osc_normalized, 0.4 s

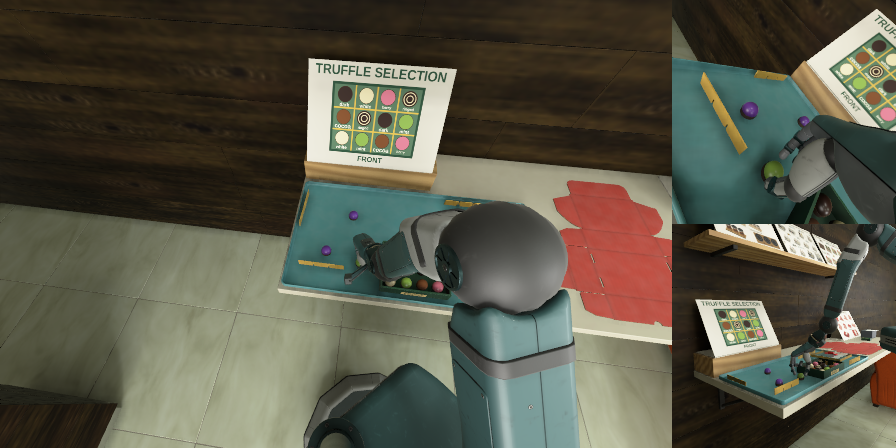R 242 477 34, 0 0 -100, 38 92 0, 19, tips 15 24 124, 15 71 125, 7 44 74. Base. Head 55 58. Camera -20 230 797, 30 43 -85, 82 -57 0

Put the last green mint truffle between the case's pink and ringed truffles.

[-0.001, 0.003, -0.043, 0.000, 0.000, 0.000, 0.76, -0.003, 0.017, -0.006, 0.000, -0.025, 0.000, 0.000, 0.000, 0.000, 0.000, 0.000, 0.000, 0.000, 0.000]
